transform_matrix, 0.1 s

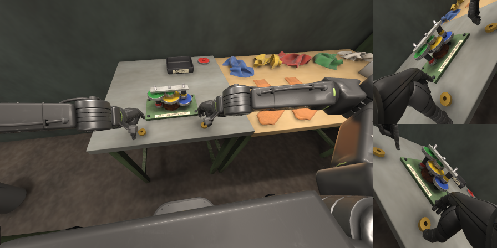R 431 -129 53, 0 0 -100, 95 30 0, 44, tips 12 11 104, 18 67 105, 3 68 105, -11 68 102, -23 70 92. L 430 135 54, 0 0 -100, -95 31 0, 60, tips 12 10 104, 13 -89 104, 5 -37 67, -9 -34 59, -18 -32 54. Base. Camera 126 -10 453, 59 -8 -80, -14 -99 0
right matrix: -0.305 0.952 -0.003 0.431 0.952 0.305 0.003 -0.129 0.004 -0.002 -1.000 0.053; gripper: 0.044; thumb: 0.012 0.011 0.104; index: 0.018 0.067 0.105; middle: 0.003 0.068 0.105; ring: -0.011 0.068 0.102; little: -0.023 0.070 0.092
left matrix: -0.311 -0.951 0.002 0.430 -0.951 0.311 0.000 0.135 0.000 -0.001 -1.000 0.054; gripper: 0.060; thumb: 0.012 0.010 0.104; index: 0.013 -0.089 0.104; middle: 0.005 -0.037 0.067; ring: -0.009 -0.034 0.059; little: -0.018 -0.032 0.054
base: 0.000 0.000 0.000

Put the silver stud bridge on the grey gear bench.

right index: 0.018 0.068 0.105
left thumb: 0.013 0.010 0.103; index: 0.012 -0.089 0.104; middle: 0.005 -0.036 0.063; ring: -0.009 -0.035 0.056; little: -0.017 -0.032 0.052
